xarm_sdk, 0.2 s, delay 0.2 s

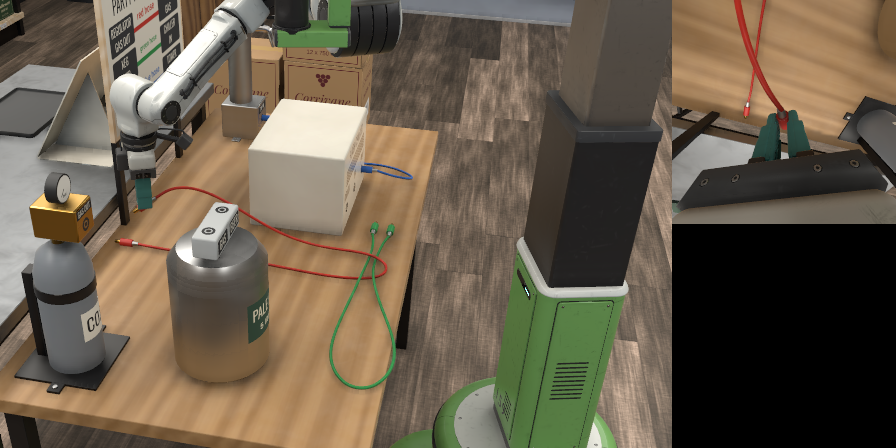R 725 -224 179, 2 -2 -100, -20 98 -2, 15. Base. Camera 478 1268 1016, -8 -85 -52, -100 8 3
arm.set_servo_cartesian([724.9, -224.1, 178.8, -178.8, 0.9, -168.4])
arm.set_gripper_position(136)
base.move(0.0, 0.0, 0.0)

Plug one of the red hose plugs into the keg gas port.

arm.set_servo_cartesian([703.6, -156.9, 225.6, -178.2, -12.7, -156.9])
arm.set_gripper_position(0)
base.move(-0.1, 0.0, 0.0)
